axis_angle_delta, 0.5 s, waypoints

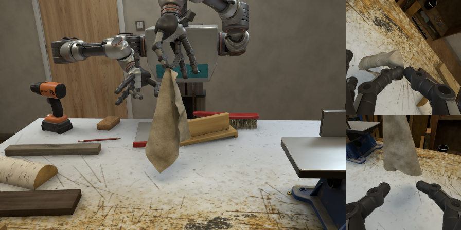R 662 -65 236, 81 47 -35, 50 -87 -1, 40, tips 0 -30 145, 23 103 129, 0 27 146, -23 102 129. L 804 31 368, 62 0 -79, 55 -71 43, 0, tips 0 10 145, 23 -81 144, 0 -7 147, -23 -81 144. Base. Camera 1655 158 535, -93 -13 -35, -12 99 -4

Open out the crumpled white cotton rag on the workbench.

right gripper: 4.0; thumb: 0.0 0.0 0.0; index: 0.0 0.0 0.0; middle: 0.0 0.0 0.0; ring: 0.0 0.0 0.0
left position: 0.0 0.0 0.0; gripper: 0.0; thumb: 0.0 -0.6 -0.2; index: 0.0 0.0 0.0; middle: 0.0 1.0 -0.4; ring: 0.0 0.0 0.0
base: 0.0 0.0 0.0
